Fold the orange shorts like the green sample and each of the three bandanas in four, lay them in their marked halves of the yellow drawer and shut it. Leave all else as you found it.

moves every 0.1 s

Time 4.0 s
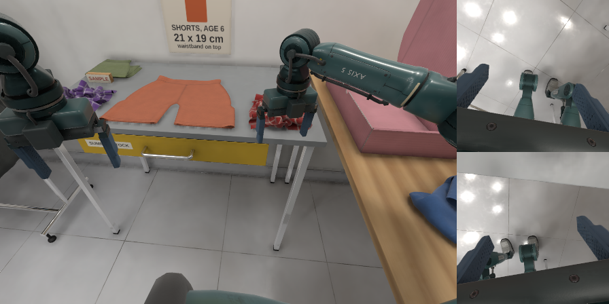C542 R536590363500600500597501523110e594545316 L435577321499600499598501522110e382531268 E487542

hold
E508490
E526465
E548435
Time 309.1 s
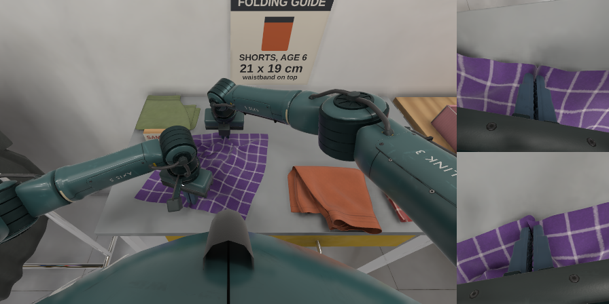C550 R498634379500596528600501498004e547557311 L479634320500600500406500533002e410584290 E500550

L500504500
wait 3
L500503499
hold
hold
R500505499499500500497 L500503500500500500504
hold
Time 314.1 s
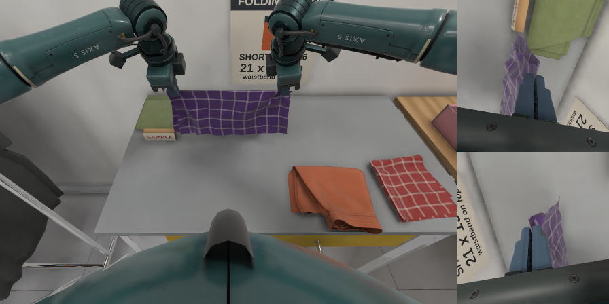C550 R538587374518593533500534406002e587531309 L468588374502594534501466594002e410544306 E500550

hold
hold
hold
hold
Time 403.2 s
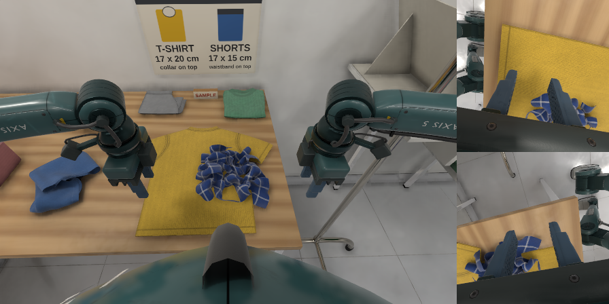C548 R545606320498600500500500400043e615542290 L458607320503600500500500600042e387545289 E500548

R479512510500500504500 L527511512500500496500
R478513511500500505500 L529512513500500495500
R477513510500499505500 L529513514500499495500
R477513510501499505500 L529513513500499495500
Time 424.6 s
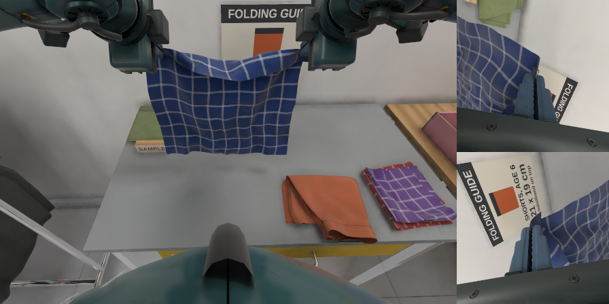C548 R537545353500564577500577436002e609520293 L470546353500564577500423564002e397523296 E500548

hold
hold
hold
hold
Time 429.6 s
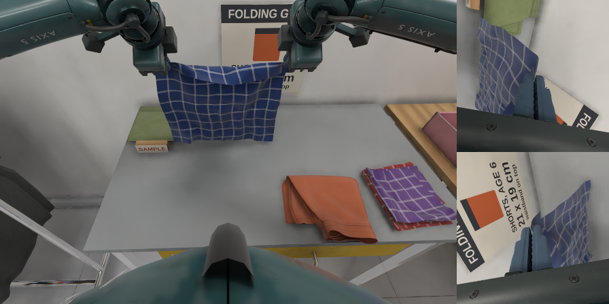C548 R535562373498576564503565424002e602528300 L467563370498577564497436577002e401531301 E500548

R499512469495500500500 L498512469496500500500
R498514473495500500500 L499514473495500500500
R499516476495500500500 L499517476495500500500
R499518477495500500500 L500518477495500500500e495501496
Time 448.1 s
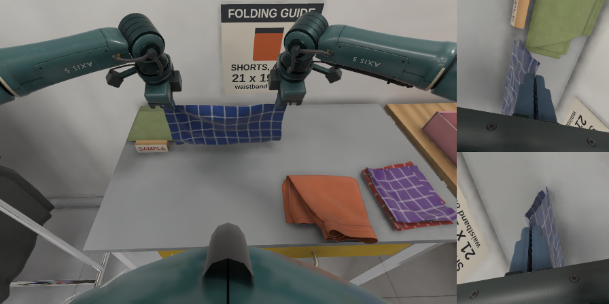C548 R535591373499594535503535406002e594538306 L465591371499593536496464593002e406540304 E500548

hold
hold
L500500500
hold
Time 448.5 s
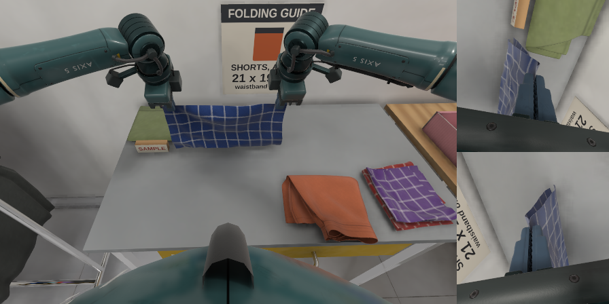C548 R535591373499594535503535406002e594538306 L464591371499593536496464593002e406540304 E500548

hold
hold
hold
hold
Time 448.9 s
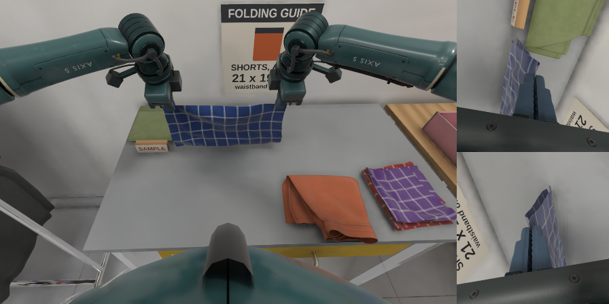C548 R535591373499594535503535406002e594538306 L464591371499593536496464593002e406540304 E500548

hold
hold
hold
hold
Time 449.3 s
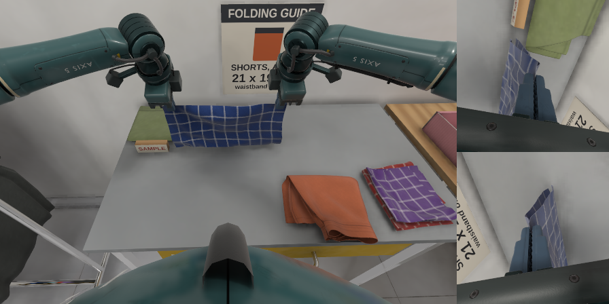C548 R535591373499594535503535406002e594538306 L465591371499593536496464593002e406540304 E500548

hold
hold
hold
hold
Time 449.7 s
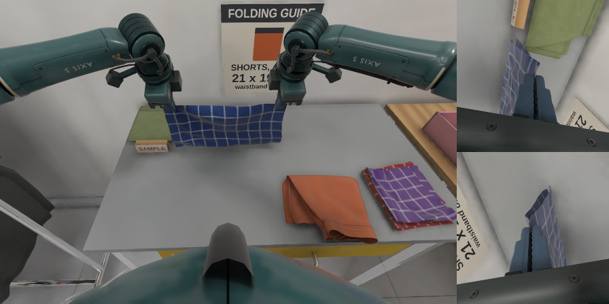C548 R535591373499594535503535406002e594538306 L465591371499593536496464593002e406540304 E500548

hold
hold
hold
hold
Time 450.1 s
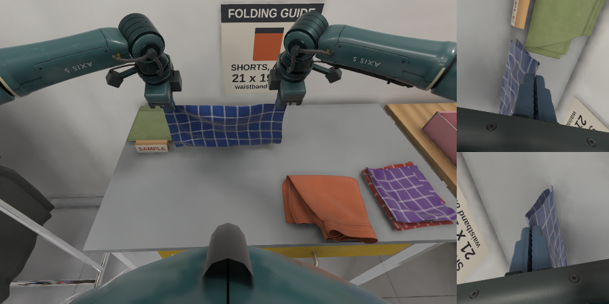C548 R535591373499594535503535406002e594538306 L465591371499593536496464593002e406540304 E500548

hold
hold
hold
R500504500501500500500 L499504500501500501500
R499509500 L499509499
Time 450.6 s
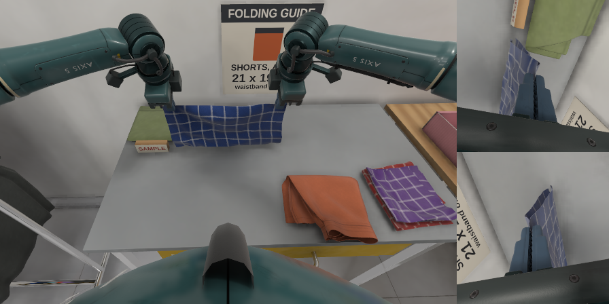C548 R535591373499593536503536407002e594538306 L464592371498593537496463593002e406540304 E500548

R499514499502499500500 L498515498502501500500
R498516497503499500500 L497517497503501500500
R499514494504500500500 L497515494503500500500
R498511490504500500500 L498512490503500500500
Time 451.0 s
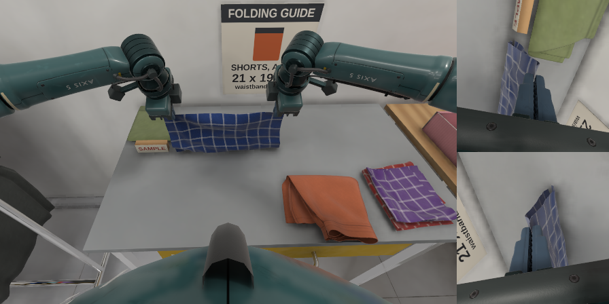C548 R534597372499592539503539408002e595541305 L463598369498592540497460592002e404543303 E500548

R499508484504500500500 L498508484503500500500
R498507479504500500500 L498507479504500500500
R498506476503500500500 L498506476504500500500
R498507475503500500500 L499506475503500500500
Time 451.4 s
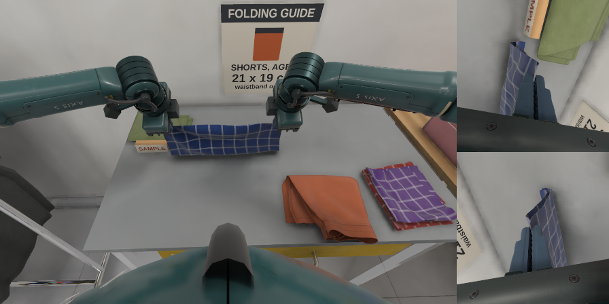C548 R534600364498590544503544410002e600543303 L463601361499589545497455589002e398545299 E500548

R499508476504500500500 L499507476503500501500
R498509478504500500500 L498509478503500501500
R498510480504500500500 L498511480504500500500
R497513481504500500500 L498513481504500500500
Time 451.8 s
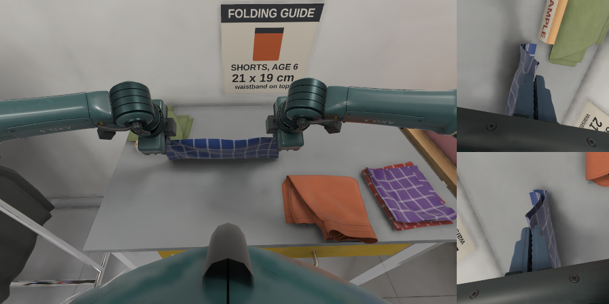C548 R533604354498587550503550413002e603545300 L462605352498587549498451587002e394548295 E500548

R498514482504500500500 L498514482504500500500
R498514483504500500500 L499515482504500500500
R498515483503500500500e502507497 L499515483504500500500e496505495
R498515483503500500500e501507498 L499515483e497505495
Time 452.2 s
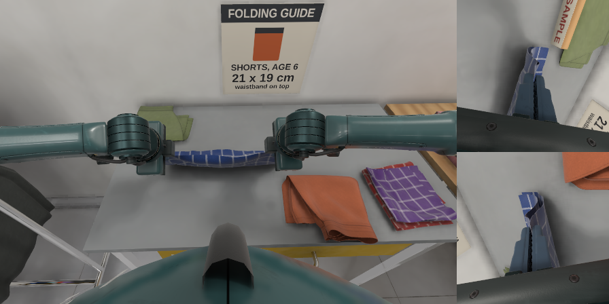C548 R532610346498584554503554416002e605549298 L461611344498584555498445584002e391551292 E500548

R499516482 L499514483502500500500
R499515483501500500500 L498515483
R499515483501500500500 L499516484502500501500
R499515484502500500500 L499516484
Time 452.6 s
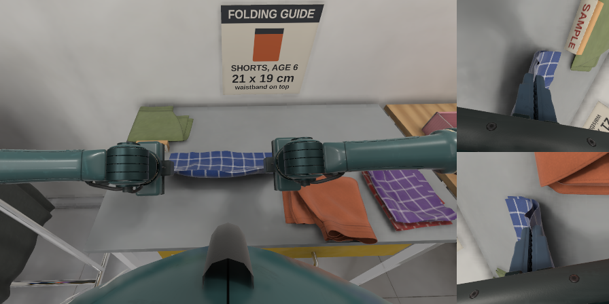C548 R531617339498583556503556417002e605554297 L461618337498582557498443582002e390555289 E500548

R499517484502500500500 L500516484501500500500
R499517484502500500500 L499516484501499500500
R499516484 L499517484502500500500
R499517484502500500500 L500517485502500500500
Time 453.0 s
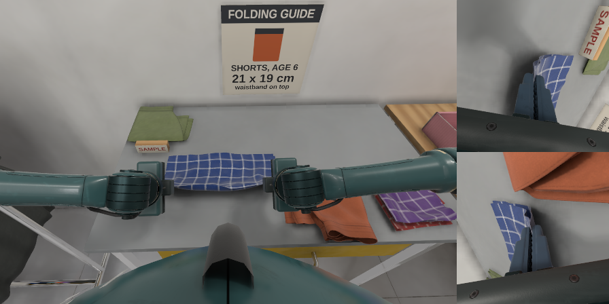C548 R531624332498581558503558419002e605559296 L460625330498581559498441581002e389560287 E500548

R500516486 L500516485e501506499
R500515487 L502515487501500500500e506495509
R500512490501500500500 L503512490e512481520
R500509493 L501508494501500500500e515471525
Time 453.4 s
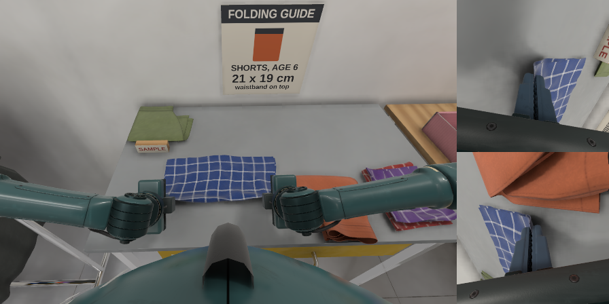C548 R531630327498580560503560420002e604564294 L461631324498580560498440580002e392558291 E500548

L498504497e512478517
R500501499
hold
hold
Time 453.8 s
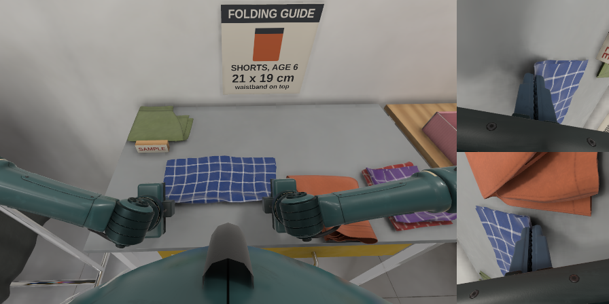C548 R531631326498580560503560420002e604565294 L460632323498580560498440580002e395552295 E500548

hold
R500500500500500500516 L500500500500500500516
hold
hold
hold
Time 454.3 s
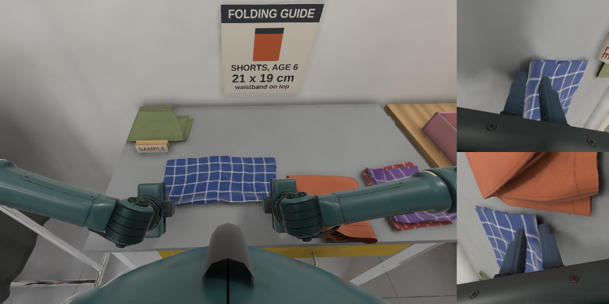C548 R531631326498580560503560420018e604565294 L461632323498580560498440580018e395552295 E500548

hold
hold
R500500491500499500500e499495503 L502500490e513484514
R501499482e496486509 L502500481e525471523
R502498481499500500500e496487508 L500498481499500500500e516481514
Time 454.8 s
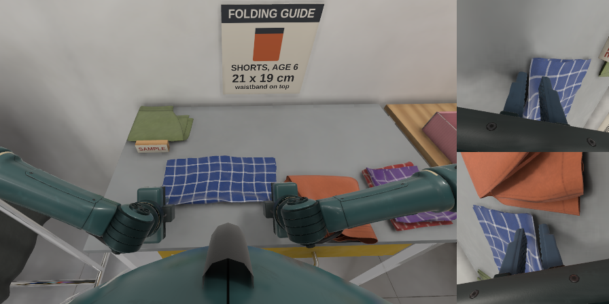C548 R531631322497580560503560420018e603562296 L461632320498580560498439580018e400546300 E500548

R501495484498500500500 L499496484497499500500e497498499
R499488487495500500500 L499489486495500500500e487503490
R499482490494500500500 L499483489494500500500e483498488
R500487495 L499486495e489496492
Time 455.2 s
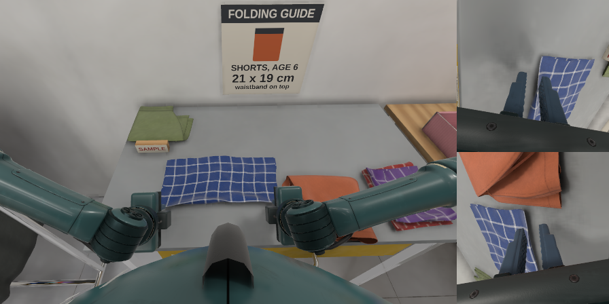C548 R531627317497583556503556417018e604558297 L460628314498583556497444583018e396546297 E500548

L500495499
R500500500
hold
R500500500499500499540 L500499500500500500540
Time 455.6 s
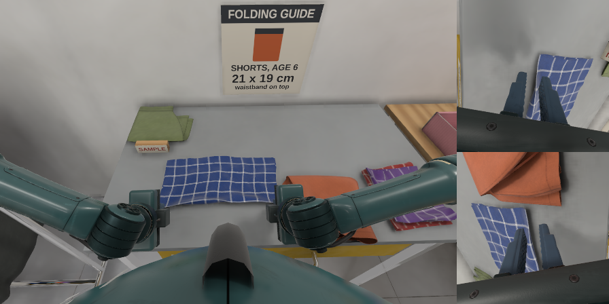C548 R531625316497584555503555416018e604558297 L460626313498584555497445584018e396545297 E500548

R500497501498498499540 L500496503498498500540
R500493503496495499540 L500492507496495499540
R500489504493492499540 L500487511493492498540
R499485505491489498500 L500482514491490498500
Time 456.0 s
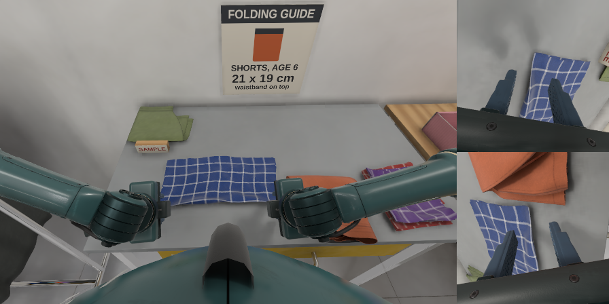C548 R531623317495587549510550414048e606553297 L460623316495587549491450586048e395542297 E500548

R498483506490487497500 L501480516490488498500
R498485506489486497500 L501481517489487497500
R498487506488486498500 L502485518489487497500
R498490506488486498500 L502489517489487497500
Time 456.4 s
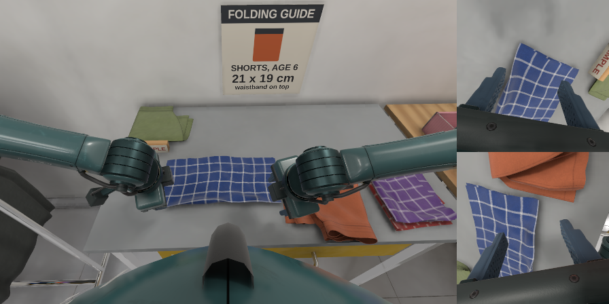C548 R531616319491594534530535411070e608544296 L461615323491594534473465590070e396535297 E500548

R497495505491485497500 L504493517491486497500
R496498505493484497500 L505497517493484496500
R495500504495484496500 L506500517495483496500
R493500505496484496500e489492509 L508501517496483496500e511501508
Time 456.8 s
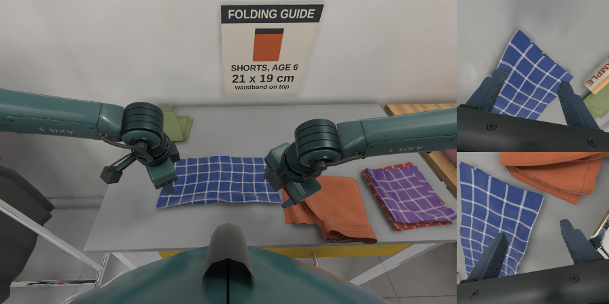C548 R529615321489597521551523417070e606540298 L463614330489597521451477584070e400535300 E500548

R490501504496483496500 L511501518496483496500e515500510
R488500504496483496500 L513500518496482496500
R487501503496483496500 L515500518496482496500
R486501503496483496500 L516501517496483496500
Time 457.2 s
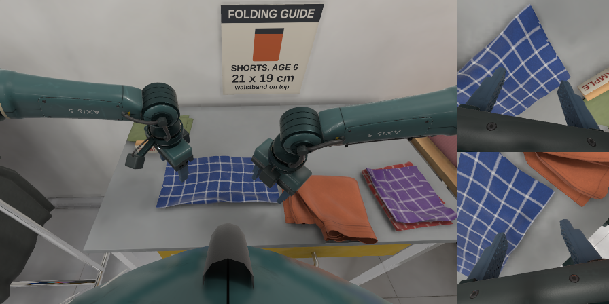C548 R524615323491599512571515431070e600538303 L468614338491599512430485569070e406536304 E500548

R484501503496483496500 L517502517496483496500
R483501503496483496500 L518501517496482496500
R483502503496484496500 L518501517496482496500
R482502503496484496500 L518502517497483496500
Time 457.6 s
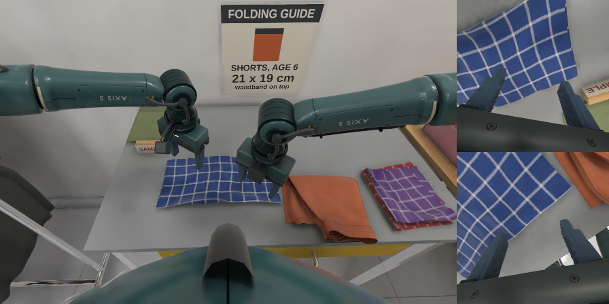C548 R518616324494600505585508448070e591538307 L475614344494600505415492552070e415539308 E500548

R480503503497483496500 L519504516498483496500
R479505503498482497500 L519506515499482497500
R476508502499482498500 L521508515500482498500
R474510502500482499500 L522512515500482498500
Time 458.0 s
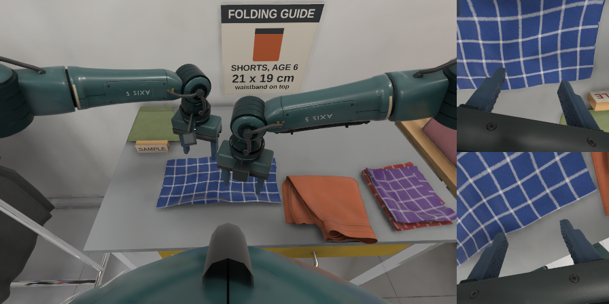C548 R508618325498600500597502475070e579539311 L484617352498600500403498525070e424543312 E500548

R473512502500483499500 L522514513500483498500
R474512502500484498500 L521514511500484499500
R479510501500487499500 L517511509500488499500
R485507501500491500500 L512508507500491499500
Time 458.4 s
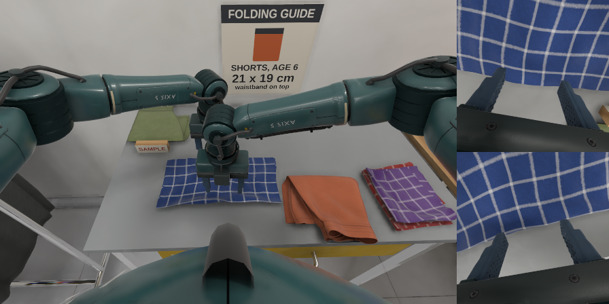C548 R497623326500600500600500498070e568543314 L493622357500600500400500502070e435547313 E500548

R492504501500496500500 L506504504
hold
L500500500
hold
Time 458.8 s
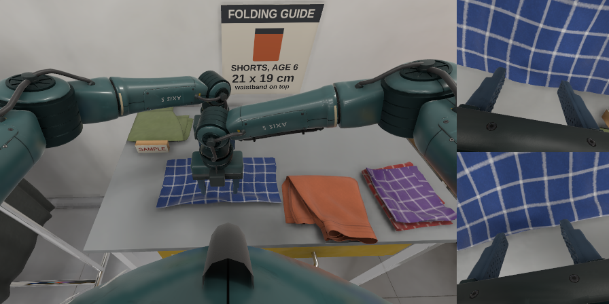C548 R495624326500600500600500501070e565544314 L495623358500600500400500499070e437548313 E500548

L500501500
R500503500 L500504500
R500507501 L500508501
R499511501500501500500 L501512501500501500500
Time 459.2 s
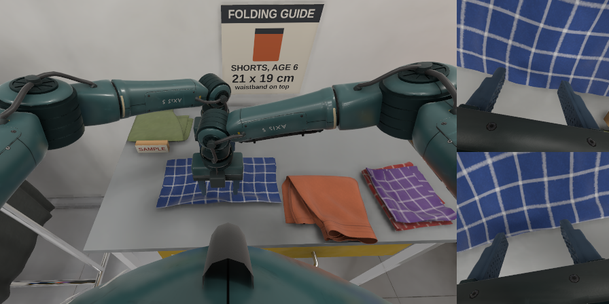C548 R495626326500600500600500501070e565545314 L495626358500600500400500499070e437549313 E500548

R498514502 L502516502
R498516502501502500500 L502517502500502500500
R499516502 L502517502
R499513501 L501513501501501500500
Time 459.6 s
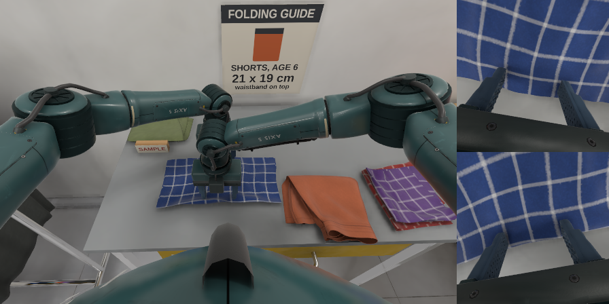C548 R495632327500600500600500499070e563548313 L496633359500600500400500501070e440553313 E500548

R499508501500501500500 L501509501
R499504500 L500505501
hold
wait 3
L500500500
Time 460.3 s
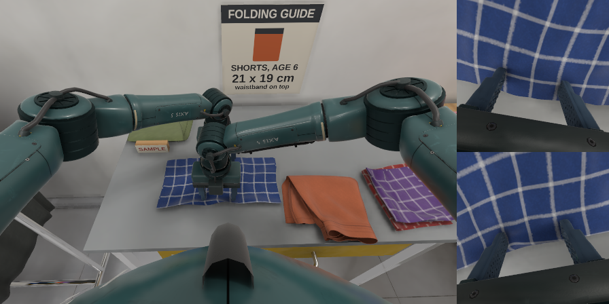C548 R494634327500600500600500498070e562550313 L496634359500600500400500501070e441555313 E500548

R500501500 L500501500
R500503500 L500503500
R500504500 L500504500
R500503500 L500504500
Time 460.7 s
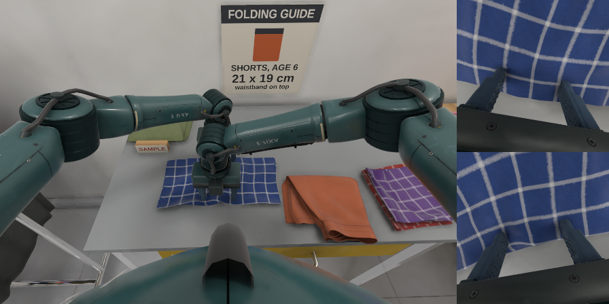C548 R494634327500600500600500498070e562550313 L496635359500600501400500501070e441555313 E500548

R501504500 L500504500
hold
R501503500
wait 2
R500503500500500500497 L500504500499501500497
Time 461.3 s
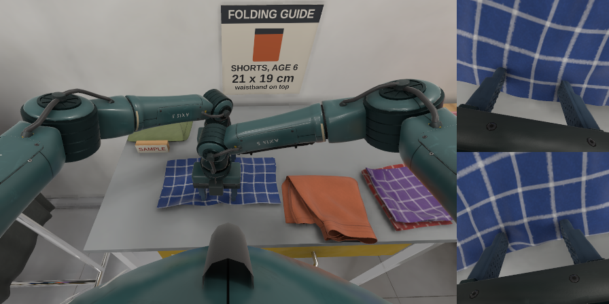C548 R494634327500600500600500498069e563550313 L496635359500600501400500501068e441555313 E500548

L500504500499501500508
R501503500500500499497 L500504499500500499497
hold
R501503500500500499497 L501504499500500500497
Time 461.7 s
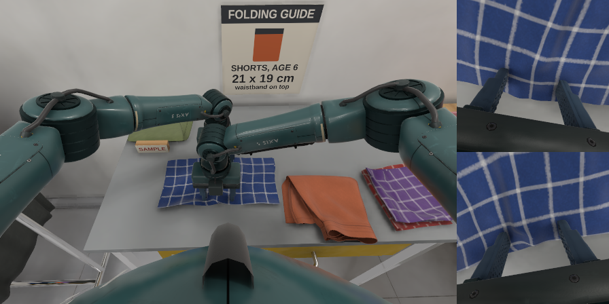C548 R494634327500600501600500498061e563551313 L495635359500600501400500501062e441555313 E500548

hold
R502503500500500499497 L501503500499500499497
hold
R502504500500500499497 L500504500500500500497
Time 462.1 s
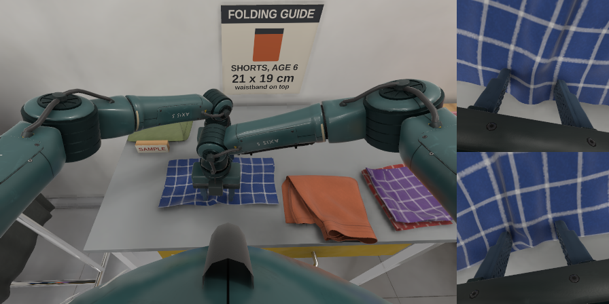C548 R494634327499600501600501498056e563550313 L496635359500600500400500501056e442555313 E500548

hold
R502503500499500499497 L500504499500500500497
hold
R501503500500500499497 L500504500499500499497
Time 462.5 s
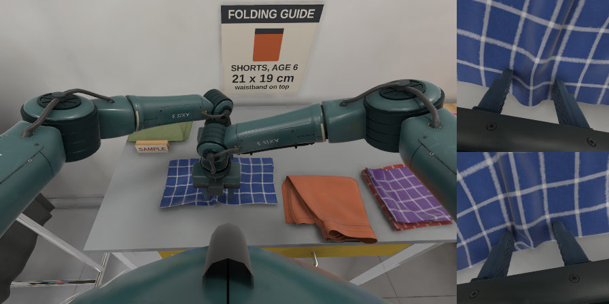C548 R494634327499600500600501498053e563551313 L496635359499600501400499501053e442555313 E500548

hold
R501504500500500499497 L500504499500501500497
hold
R502503500500500499497 L501504500500500500497
